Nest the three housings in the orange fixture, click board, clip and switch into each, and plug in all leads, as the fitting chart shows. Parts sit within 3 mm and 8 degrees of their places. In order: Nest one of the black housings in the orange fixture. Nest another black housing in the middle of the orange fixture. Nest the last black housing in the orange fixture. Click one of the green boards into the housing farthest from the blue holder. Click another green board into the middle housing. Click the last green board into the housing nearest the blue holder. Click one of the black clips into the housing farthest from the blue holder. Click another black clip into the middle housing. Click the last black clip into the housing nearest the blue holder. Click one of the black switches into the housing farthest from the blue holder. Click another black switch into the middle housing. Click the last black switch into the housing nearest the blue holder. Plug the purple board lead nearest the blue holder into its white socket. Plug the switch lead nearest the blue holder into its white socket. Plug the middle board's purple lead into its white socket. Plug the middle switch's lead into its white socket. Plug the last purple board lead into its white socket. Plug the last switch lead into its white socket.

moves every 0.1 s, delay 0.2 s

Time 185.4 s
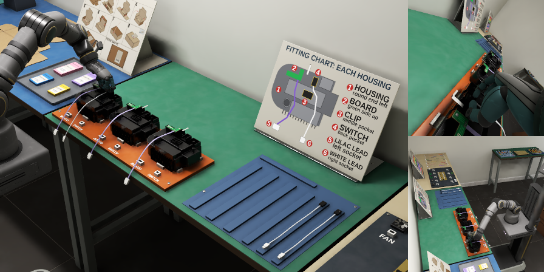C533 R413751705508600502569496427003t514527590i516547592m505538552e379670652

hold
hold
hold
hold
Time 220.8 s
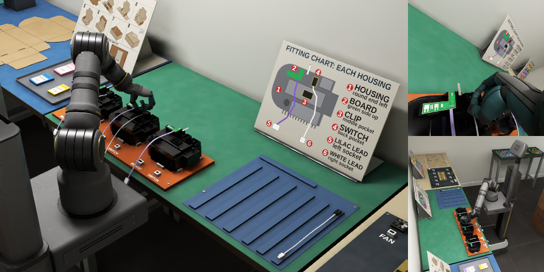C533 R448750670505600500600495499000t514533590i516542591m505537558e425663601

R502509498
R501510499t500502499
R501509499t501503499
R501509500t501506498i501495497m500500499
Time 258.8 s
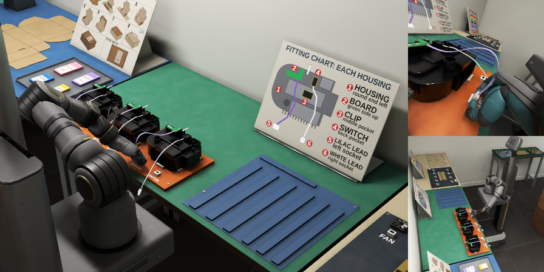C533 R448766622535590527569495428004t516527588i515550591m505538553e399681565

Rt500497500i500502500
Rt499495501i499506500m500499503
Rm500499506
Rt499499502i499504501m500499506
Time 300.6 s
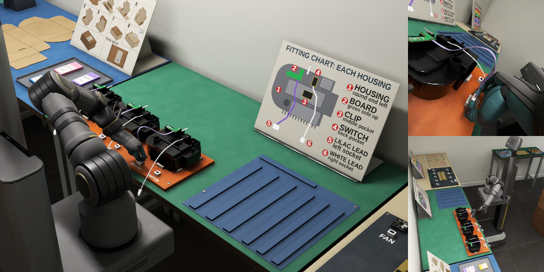C533 R447763622522596515570496428005t516525591i515549592m506538552e405676568

R502498500i504481486
Rt502517491i503484489
R502500499t501513494i502488493
R502501499t501510495i502490494
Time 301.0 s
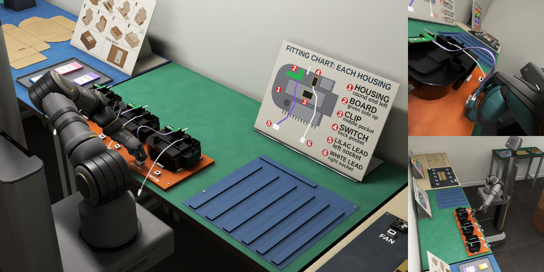C533 R447763622522596515570496428005t516526591i516549592m506538552e405676568

R501502499
R501503499
hold
Rt500511495i500489494
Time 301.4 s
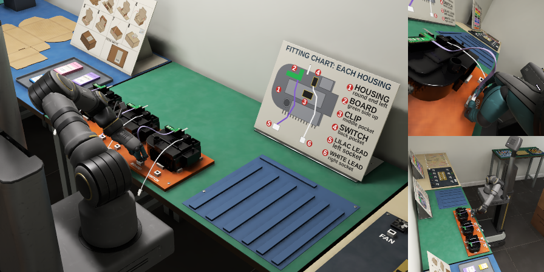C533 R447763622522596515570495428005t516525591i517549592m506538552e405676568

R501501500t501513494i501488492
Rt501515493i502486491
Rt502517492i504484490
Rt502520489i504482487
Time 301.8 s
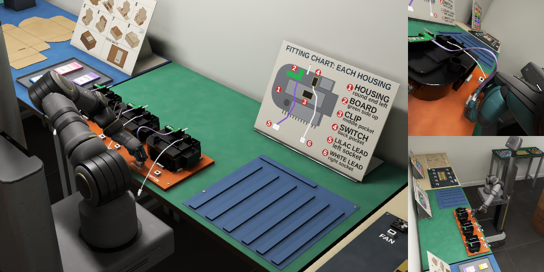C533 R447764622522596515570496428005t515525590i515549592m506538552e405676568

R501503500t502521488i504481486
R501504499
R501505499499498500500
R501506500
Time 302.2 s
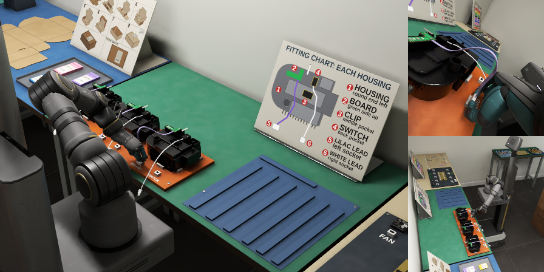C533 R447764622522596515570496428005t515526591i515549592m506538552e405676568

R502507500499500500500
R502508499500503500500
R502509499500502500500
R502509500500499500500
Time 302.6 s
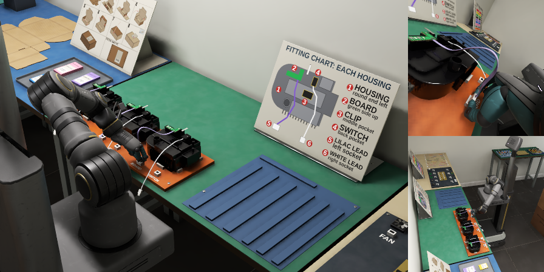C533 R447764622522596515571495430005t516526590i516549592m506538552e405676568

R502507501t502519491
R502508501499500501500
R503507500
R503508500
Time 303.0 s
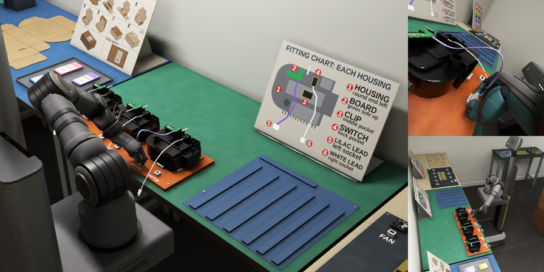C533 R447765622522596516570495429003t515527589i516548591m506538552e405677568

hold
hold
R502505500500500500500t502519491i503482489
hold
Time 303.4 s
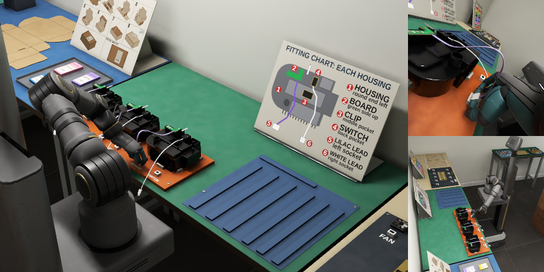C533 R447766622522596515570496429003t515527589i516548590m506538552e405678569

hold
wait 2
R503504501t502520490i504481487
R504503502t502521489i504480486
hold
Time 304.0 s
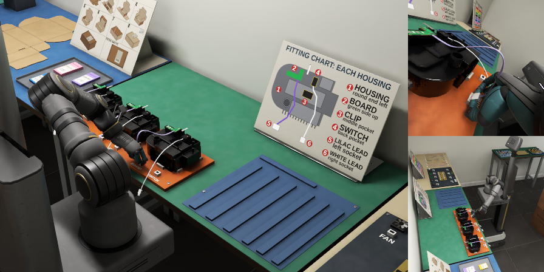C533 R447766622522596516570496429003t515527589i516548590m506538552e405677569

R504504502t503522488i505479486
R504506501499497500500
R504507500499495500500
R503508500499499500500
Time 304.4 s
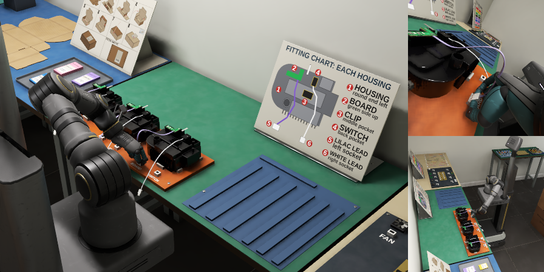C533 R447766622522596516570496429003t514527589i516548590m506538552e405678569

R502509500500505500500
R502509500500504500500
R503510500499499501500
R503510500499497501500
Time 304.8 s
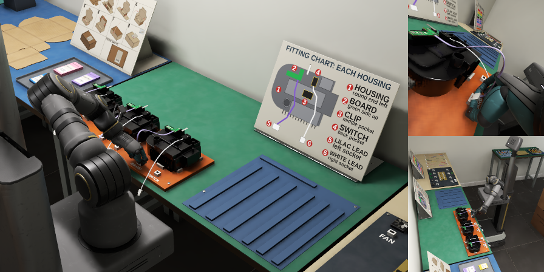C533 R447766622522596516571495429003t515527588i515548590m506538552e405678569

hold
hold
R503508500t503521489i505480486m500500501
R503506500t502516493i503486491m500499503
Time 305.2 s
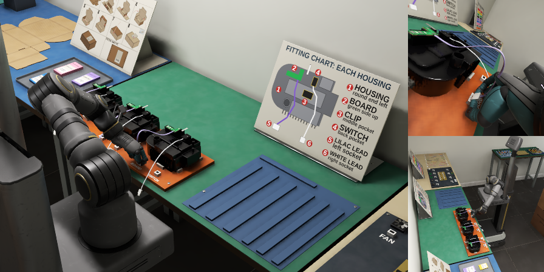C533 R447766622521596516572496430003t515527588i516548590m506538552e405677569

R503504500t500504499i500498498m500499505
R503502500t499495503i499508501m500499508
R503500500t499493503i499509501m500501507
R503498500t499492503i499508501m499500507
Rt500493503i499504501
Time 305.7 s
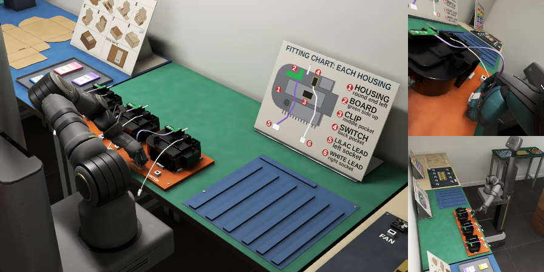C533 R447766622521596516572496430003t515528588i515550590m506537555e405677569

Rt500495502i500500501m500499501
Rt500499500i500499500
Rt500502499
hold
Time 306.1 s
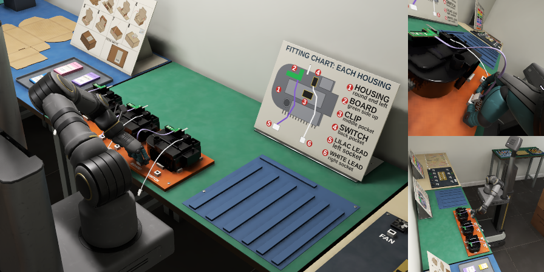C533 R448766622521597515572495430016t514519591i514559592m505537563e405677569

hold
R500497499
R499494498
R499492497
R498493496
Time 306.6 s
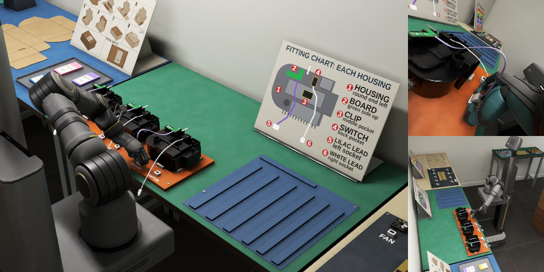C533 R448765622521597515572495430013t514521590i514558591m505536562e405677569

hold
R500498498
hold
R501499500t500502500i500497500
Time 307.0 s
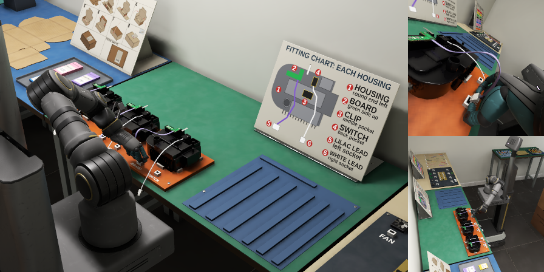C533 R447763621521597515572495430013t514521590i514558591m505536562e405675567

Rt501504500i501495500
hold
Rt500503500i500495500
Rt500502500i500495500
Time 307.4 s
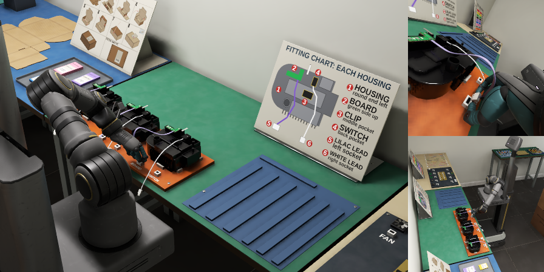C533 R447763621521597515572495430010t514523590i514555591m505536562e405675567

Rt500502500i500495500
Rt500502498i501496498
Rt501511494i502488493m500500498
Rt502519490i504482488m500500497
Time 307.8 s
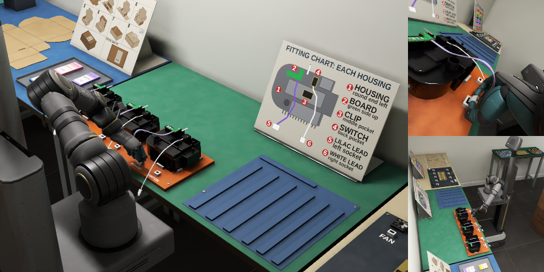C533 R447763621521597515572495430006t515525591i515551592m505536562e405675567

Rt502520490i504481487
Rm500500497
Rt502520489
Ri504480486m500500497
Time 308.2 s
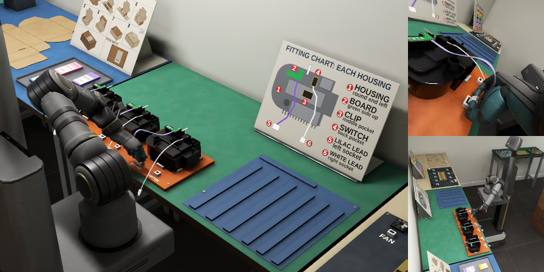C533 R447763621521597515572495430004t515526590i515550592m505536560e405675567

hold
hold
R502500500t503523486i505478483m500500497
R502500501t503524485i505477482
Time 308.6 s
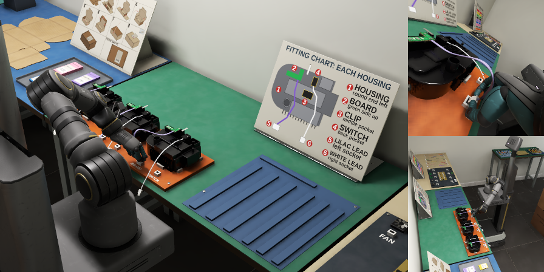C533 R447763621521597515572495430004t515527590i515550593m505537557e405675567

R503501502
R503501502t503524484m500501498
R504502502
R503503503
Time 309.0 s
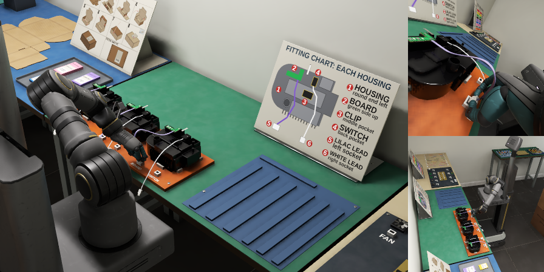C533 R447763621521597515572495430004t515527591i515550593m505537554e405675567

R503504502
R502505502
R502506502
R503507502
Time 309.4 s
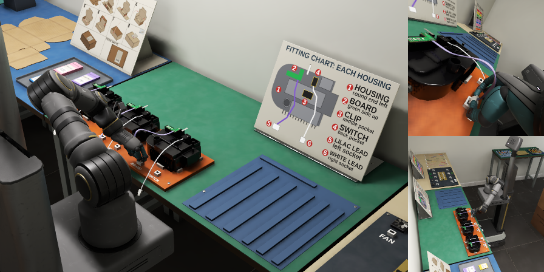C533 R447763622521597515571495430004t513528590i515551593m505538553e405675568

R503508501
R503508502
R503509502
R503508502
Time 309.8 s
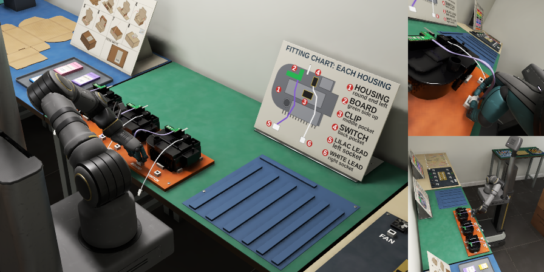C533 R447764622521596515571495430004t513528590i515551593m505538553e405676568

R502508502
R503508502
R503508502500499500500
hold
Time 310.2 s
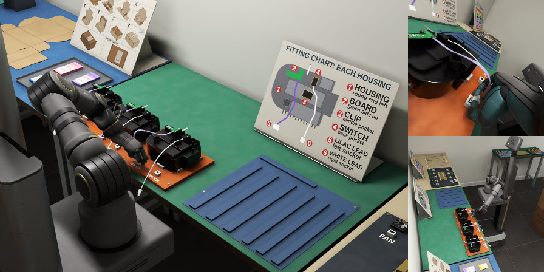C533 R447764622521596515571495430004t513528589i515551593m505538553e405676568

hold
hold
R503503501
R503500501
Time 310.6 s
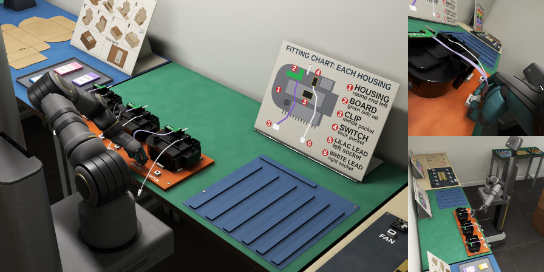C533 R447765622521596516572496430004t513528589i515551593m505538553e405676568

R503498502
R503496502
R502496501
Ri505476480
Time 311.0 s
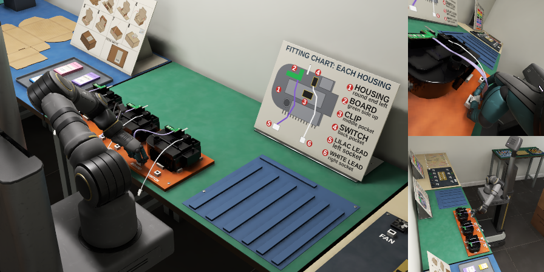C533 R447764622521596516572495430004t512528590i515550593m505538553e405676568

R501499500
hold
R501500500
hold
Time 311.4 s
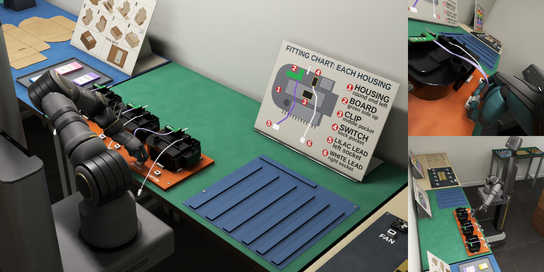C533 R448763622521596516572495431004t512527590i516550593m505538553e405675568

hold
hold
R501501499
hold
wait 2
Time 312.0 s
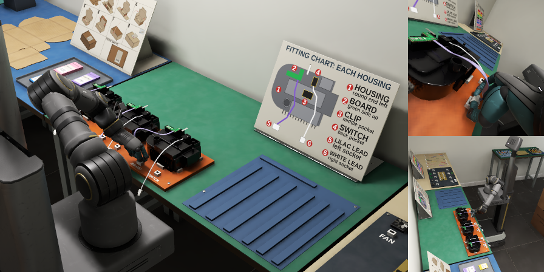C533 R448764622521596516572495431004t512527590i516550593m505538553e405675568

Rt505523486i505477482
Rt505519489i504480486
Rt504516492i503483489
Rt504514493i503484490
Rt503513494i503486491
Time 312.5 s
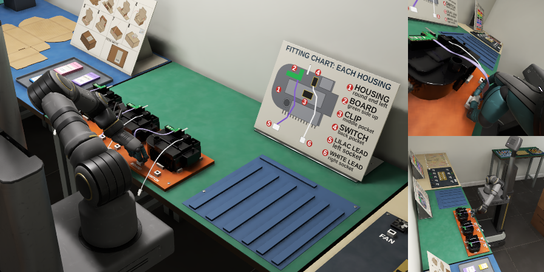C533 R448764622521596516572495431004t513527590i515550593m505538553e405676568

Rt503512495i503487493
Rt502512495i502488493
Rt502511495
R501498500i502489494
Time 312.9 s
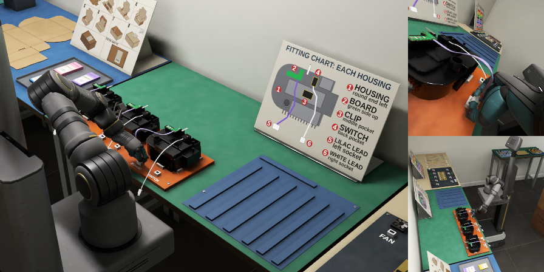C533 R448764622521596516572495431005t513526591i515550593m505538553e405676568

R501494500t502510496
R499489498
R494484491497501504500
R489483482495502507500
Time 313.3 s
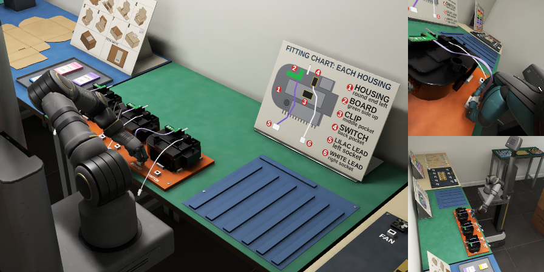C533 R448763622521596516572495431005t514526591i515550593m505538553e405675568

R484496472492502511500
R482515466490502513500i502490495
R484531471490502513500
R489536481491502512500
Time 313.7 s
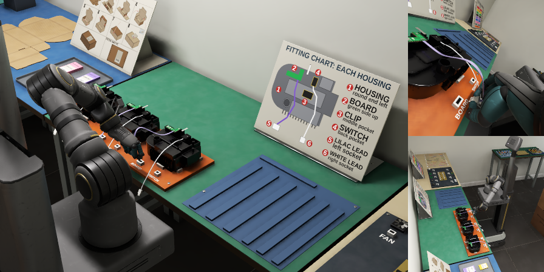C533 R444759617515598511571497430005t514526591i515549593m505538553e406669564

R494531491494502509500
R497521495496501506500
R499511498
hold
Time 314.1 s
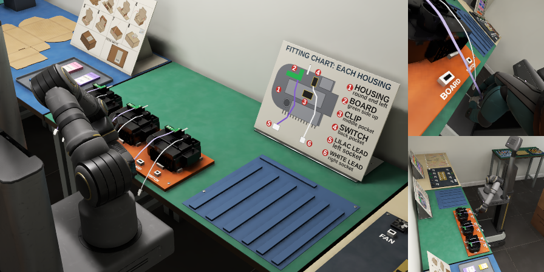C533 R438770608500600499570499428005t514526591i515549593m505538553e408671567

hold
hold
hold
hold
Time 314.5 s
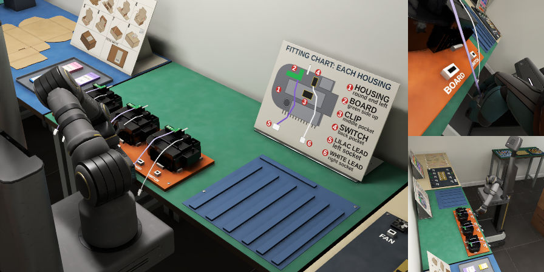C533 R438773608498600498570500428004t514527591i515549593m505538553e409673569

Rt500505498i501494497
Rt500501500i500499500
Rt500499500i500501500
Rt500499500i500502500
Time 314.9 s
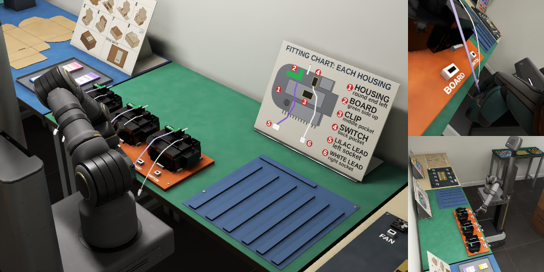C533 R438773608498600498570500428004t514527591i515549593m505538553e409673569

Rt500498499i500502499
Rt500497500i500502499
Rt499492500i499509499m500499503
Ri499508499m500500505
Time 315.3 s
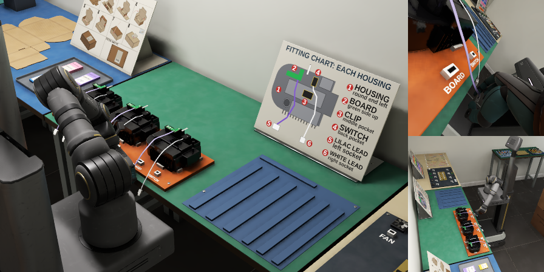C533 R438773608498600498570500428007t514525591i515552593m505538553e409673569

Rt500498500m500500505
Ri500501499m500500505
Rm500500504
Rm500500504
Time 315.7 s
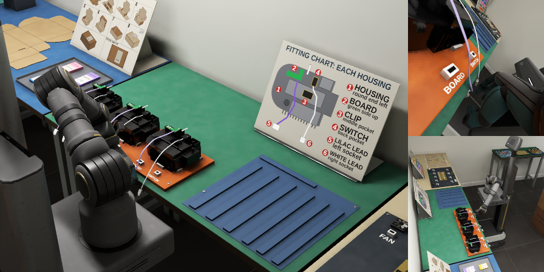C533 R438773608498600498570500428018t514518591i514560592m505537557e409673569

hold
hold
R497494495
R492489491e494491490
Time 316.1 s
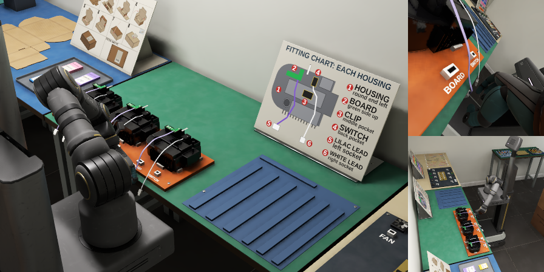C533 R438773608498600498570500428016t514519591i514559592m505537562e409673569

R489485488e493488487
R489486488
R493490492
hold
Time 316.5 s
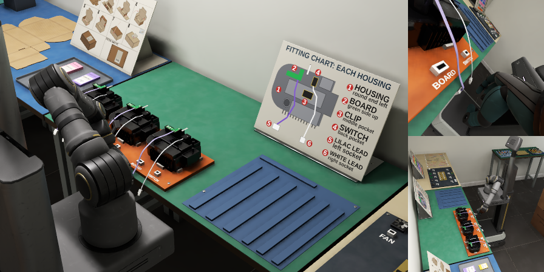C533 R435770605498600498570500428016t514519591i514559592m505537562e407670566

hold
hold
hold
B498504500
B496510500
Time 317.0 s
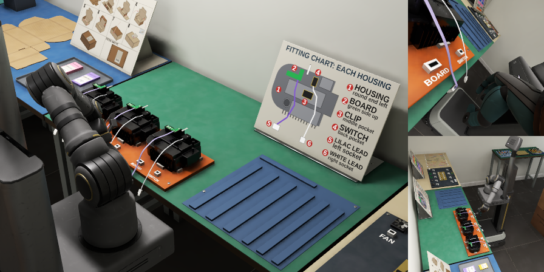C533 R433768603498600498570500428016t514519591i514559592m505537562e406668564

B492518500
B489526500
B485533500
B482540500
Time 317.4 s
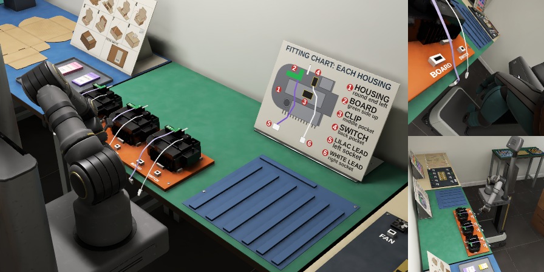C533 R429768605498600498570500428016t514519591i514559592m505537562e403668565

B480546500
B478552500
B475557499
B473561499
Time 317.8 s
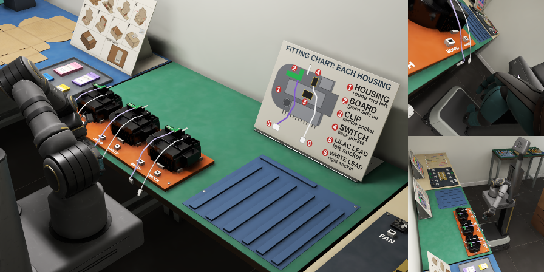C533 R412768612498600498570500428016t514519591i514559591m505537562e387668572

B472565500
B471567500
B470569500
B469569500
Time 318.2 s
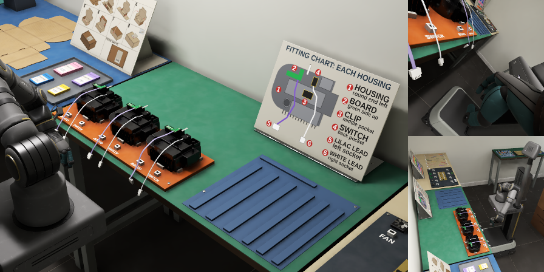C533 R386768623498600498569500428016t514519591i514559592m505537562e363668582

B469570500
B470569499
B471567499
B473563500
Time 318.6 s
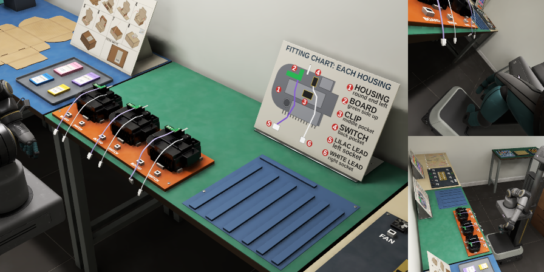C533 R361768634498600498569500428016t514519591i514559591m505537562e334668594

B474559500
B476555500
B478550500
B481545500
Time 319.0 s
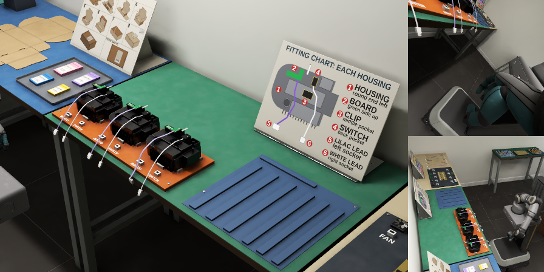C533 R335768645498600498569500428016t514519591i514559592m505537562e308668605

B483538500
B486531500
B490523500
B493516500
